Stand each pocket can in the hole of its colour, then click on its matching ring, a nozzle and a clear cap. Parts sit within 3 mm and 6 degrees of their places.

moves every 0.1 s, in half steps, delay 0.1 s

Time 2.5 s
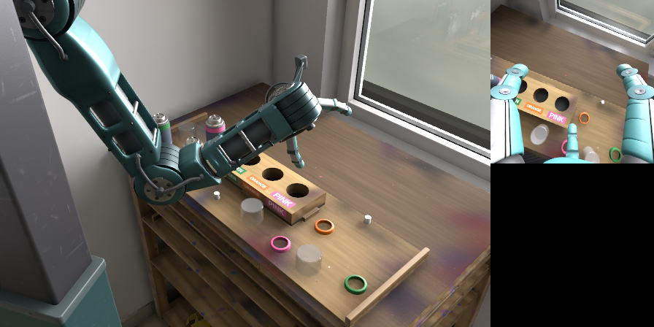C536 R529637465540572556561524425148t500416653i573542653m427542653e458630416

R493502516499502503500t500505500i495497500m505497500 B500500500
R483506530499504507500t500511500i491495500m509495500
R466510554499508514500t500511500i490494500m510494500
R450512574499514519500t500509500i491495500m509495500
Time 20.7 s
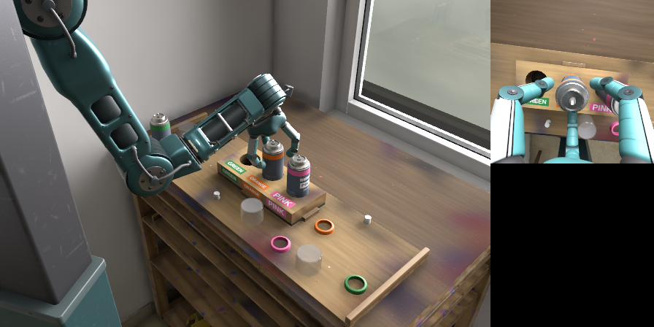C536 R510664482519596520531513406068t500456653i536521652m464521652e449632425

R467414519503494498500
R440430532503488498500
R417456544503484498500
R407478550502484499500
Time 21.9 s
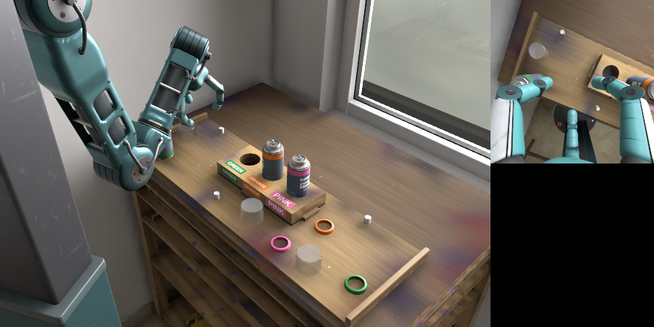C536 R463648507512595528558516420071t500456653i538522652m462522652e437633430

R407514550503480501500
R414514546503482501500
R434510537503486501500
R456506525503492501500
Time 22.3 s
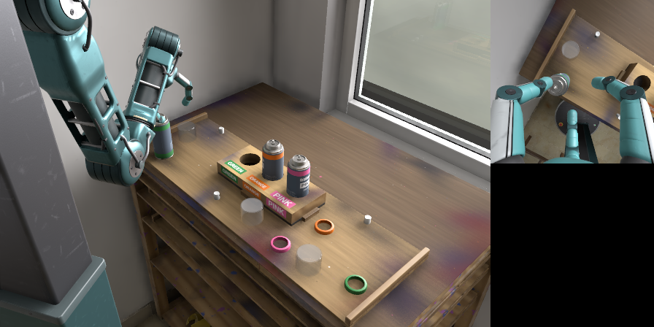C536 R443651517509595530568517428071t500456653i538522652m462522652e433633433

R481502511501496502500
R495500503
hold
hold
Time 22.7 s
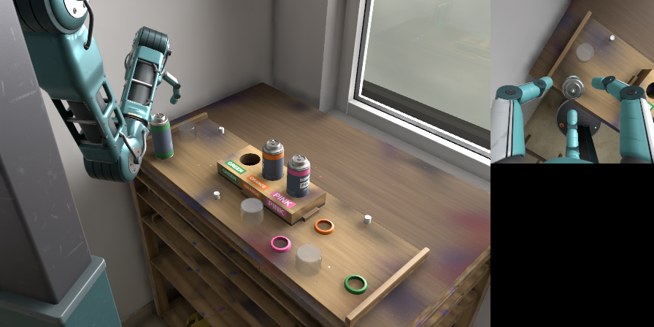C536 R437652520507595531570517431071t500456653i538522652m462522652e432633434

hold
R500510500
R499524498
R501546497
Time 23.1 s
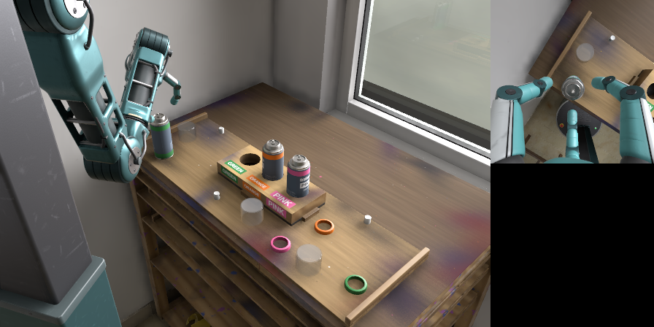C536 R438654520507595531570518431071t500456653i538522652m462522652e432633434

R502562499
R502564499
R502554499
R500540500
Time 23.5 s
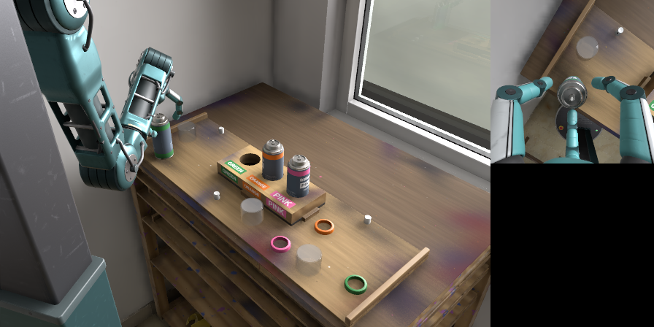C536 R438666520507595531570518431071t500456653i538522652m462522652e431634430

R500524500
R500512500
hold
hold
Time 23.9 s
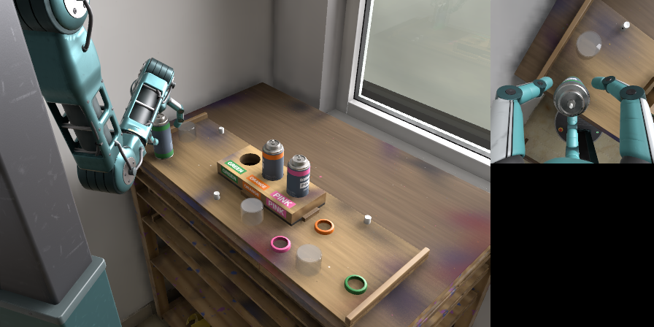C536 R438670520507595531570518431071t500456653i538522652m462522652e430634428

hold
Rt500506500i495497500m505497500
Rt500511500i490494500m510494500
Rt500512500i490494500m510494500
Rt500511500i490494500m510494500
Rt500504499i495497499m505497499
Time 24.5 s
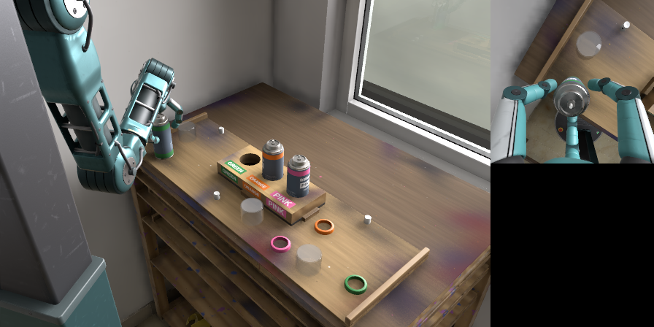C536 R438670520507595531570518431054t500465653i531518652m470518652e430634428

Rt500509496i489494495m512493495
Rt500515494i481489491m519489491
Rt500516494m520489491
R503492498
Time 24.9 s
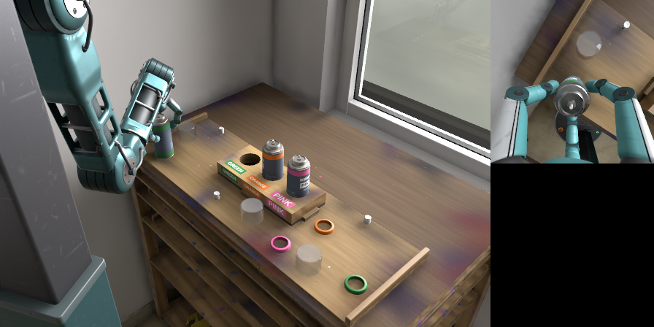C536 R438670520507595531570518431048t500468652i528516652m472516652e431634428

R509478495500502500500
R533470489500506500500
R567468476500512500500
R591470465500518500500
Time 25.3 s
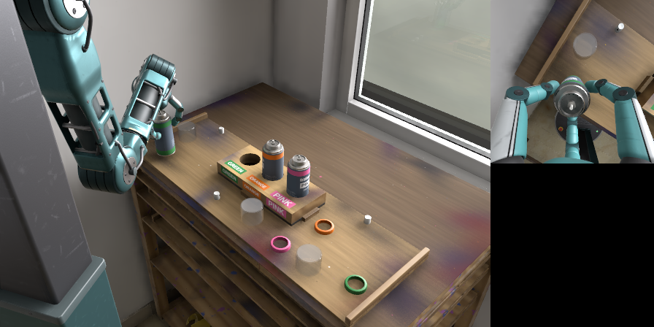C536 R441667519507595531569517430047t500468652i527516652m472516652e431634428

R601470459500520500500
R604472460498520501500
R602470461498520501500
R603472463499520498500
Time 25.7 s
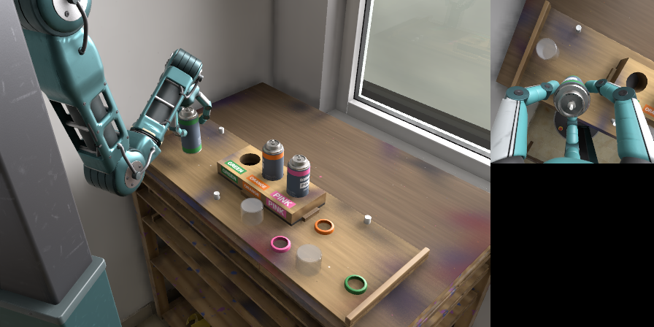C536 R461661511510595530559518421047t500468652i527516652m472516652e435634427

R602478461499522498500
R604488460497520499500
R600498462496518500500
R587502467496514500500
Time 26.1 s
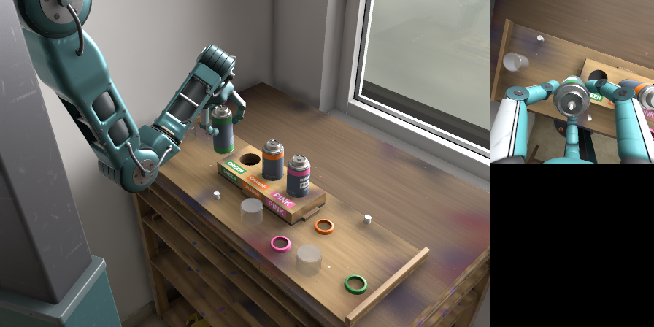C536 R483657503514595527547518413047t500468652i527516652m472516652e442633429

R561506477498512501500
R534504488
hold
R502498499499500498500
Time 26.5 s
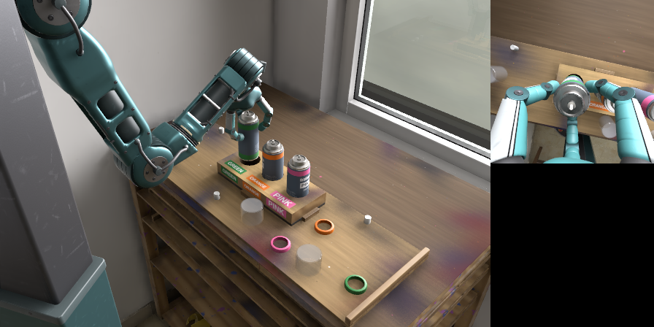C536 R497658498515596524539517410047t500468652i527516652m472516652e447632430

hold
hold
hold
R499508498
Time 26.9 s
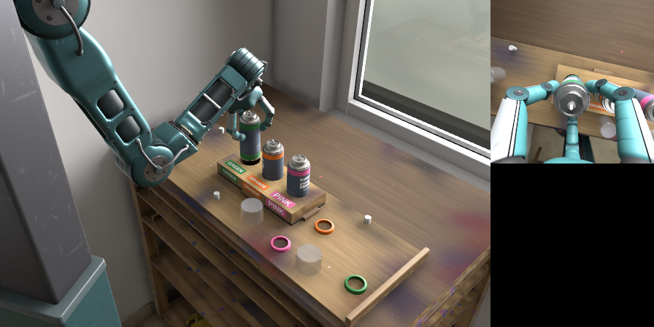C536 R497658498516596524540516410047t500468652i527516652m472516652e448631431

R499518498
R499524498
R500526500
R500532500
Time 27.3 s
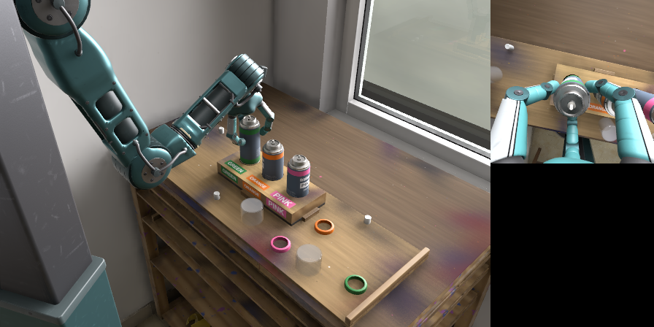C536 R497661498516596524540516410047t500468652i527516652m472516652e447632430

R498538501
R500530500502500499500
R499518498
R499506498
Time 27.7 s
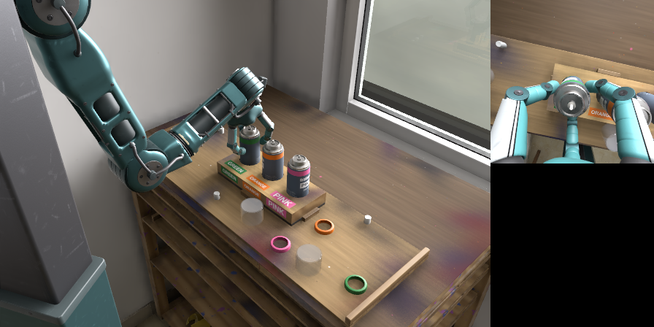C536 R497668498516596525540516410047t500468652i527516652m472516652e445632428

hold
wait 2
Rt500507498i491495497m510494497
R500500500t500499500i499500500m500500501
R500498500i501500500m499500500
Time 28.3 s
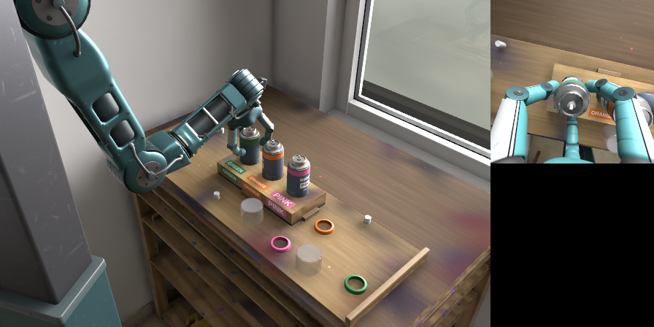C536 R497669498516596525540517410048t500467652i528516652m472516652e445633428

Rt500499500i501501500m499501500
R501496502t500499500i501501500m498501500
R500494500t500498500i502501500m498501500
R500480500t500495500i504502500m496503500
R499464498i504502500
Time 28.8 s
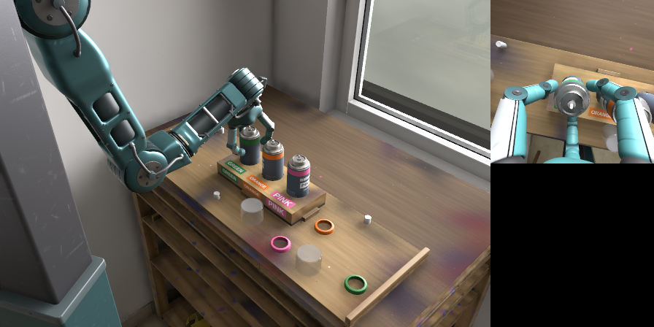C536 R497668498516596525540517410053t500465652i530517652m469518653e445633428

R500434496
R497414490500502500500i502501500
R492426474501514502500
R488454458500526504500
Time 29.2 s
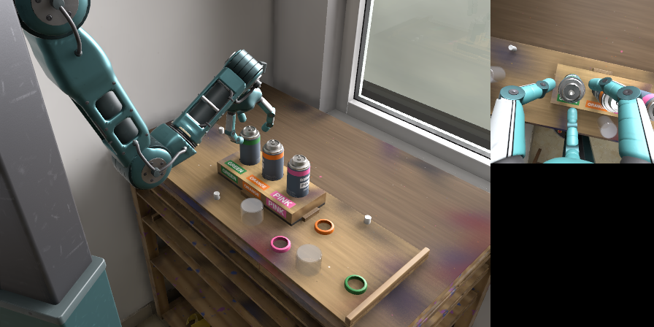C536 R497655497517595525539517410062t500461652i534519652m466520653e447632430

R484482443501534506500
R483500434503536505500
R491516427503538505500
R498524428504538503500
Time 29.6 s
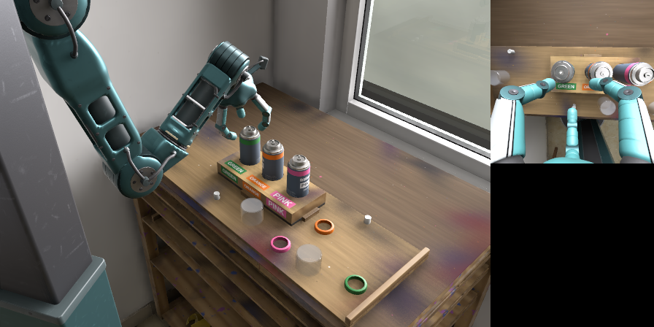C536 R494650486518596522518519403062t500460652i534520652m466520653e441634424

R507528434504540503500
R512528440504540503500
R519532441504538503500
R525536438502538503500
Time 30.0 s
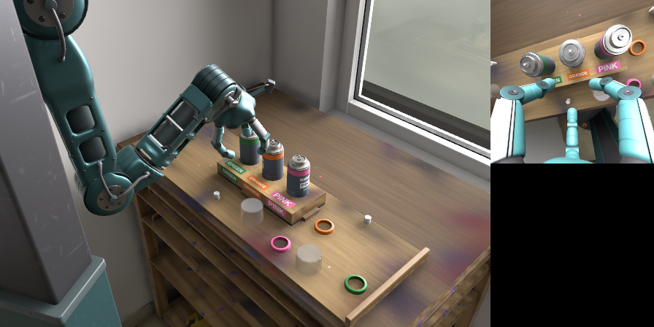C536 R495655472522596520490522403062t500460652i534520652m466520653e430636416

R526538437501538506500
R526536437501538506500
R525536438499538510500
R524536441497536511500
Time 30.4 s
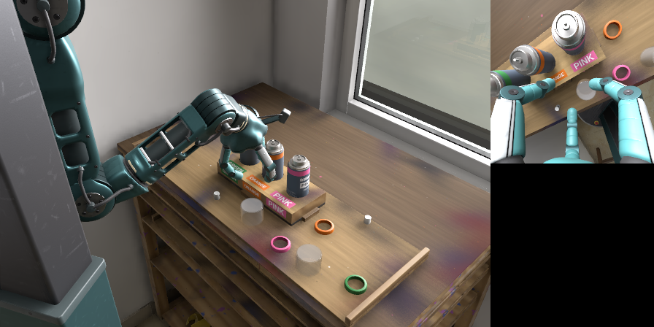C536 R501663459523596515463523410062t500460652i534520652m466520653e424636413

R525534442496536514500
R525534442494534515500
R526532444494534517500
R524532445493534520500
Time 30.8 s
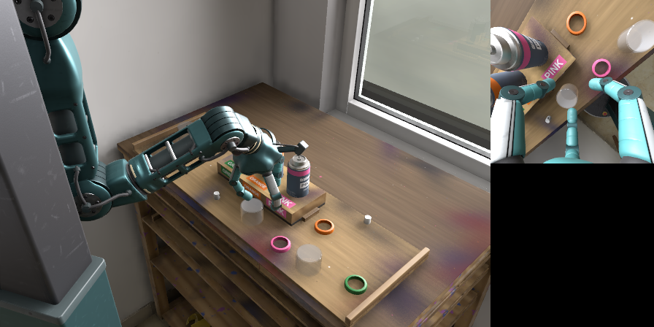C536 R506670446516598508439516423062t500460652i534520652m466520653e425636413

R522530446493532520500
R521528452494530517500
R517522461495524512500
R510514474497516506500
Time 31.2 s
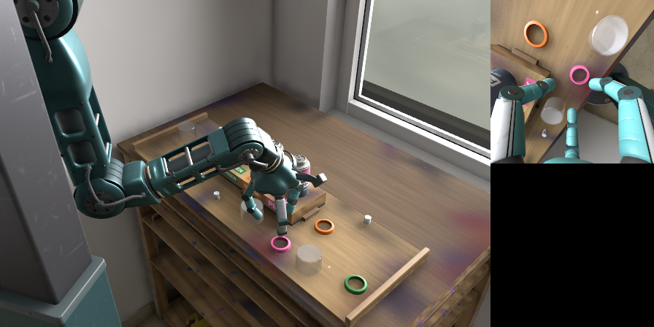C536 R511677435503600501421503439062t500460652i534520652m466520653e432636415

R504506486499508503500
R501502497
hold
hold
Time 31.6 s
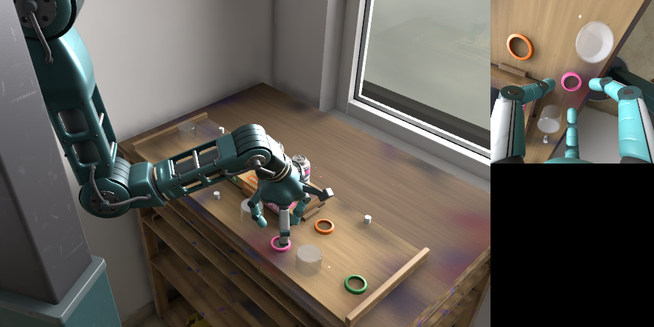C536 R512679432500600500417500445062t500460652i534520652m466520653e433635415

R500500500
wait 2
R500512500t500501500i498499500m503499499
R500524500t500507499i491495498m509495498
R501538502t500502500i497498500m503498500
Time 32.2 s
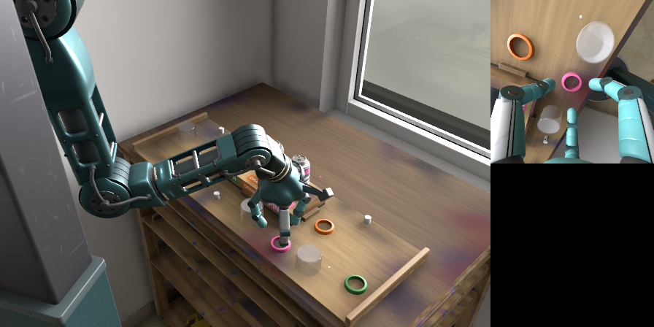C536 R512679432500600500417500445062t500461652i534520652m466519652e433635415

R501544502t500500501i501501501m498501501
R501538502t500497501
R500526500
R500514500
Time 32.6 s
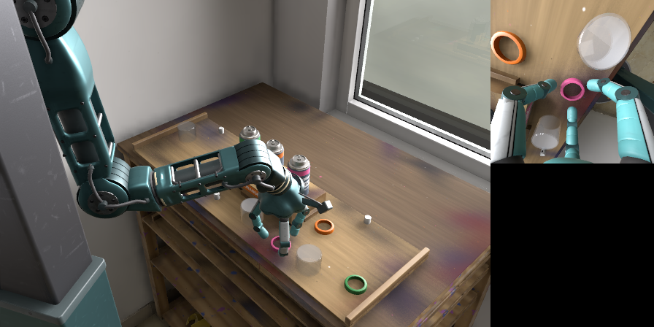C536 R512687432500600500417500445058t500462653i532518653m468518652e432635415

hold
hold
Rt500503500i498499500m502499500
Rt500509500i493496500m507496500
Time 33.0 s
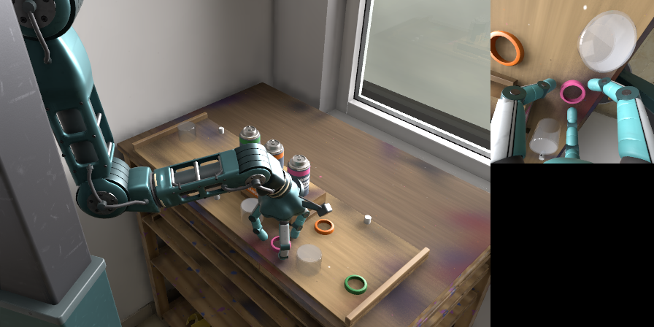C536 R512689432500600500417500445059t500462653i533519653m467519652e432635415

Rt500512500i489494500m510494500
Rt500512500m510494500
Rt500506500i495497500m506497500
Rt500501500i499499500m501499500
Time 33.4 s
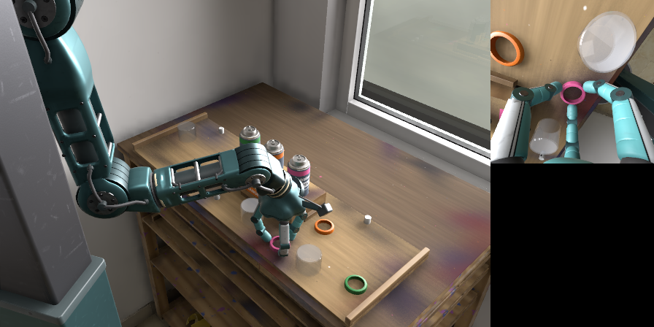C536 R512689432500600500417500445040t500473653i525515653m474515653e432635415

Rt500504498i494497498m505497498
Rt500507497i490495496m509495496
R500504500
R500498500
R499490498
R499476498
R500462500
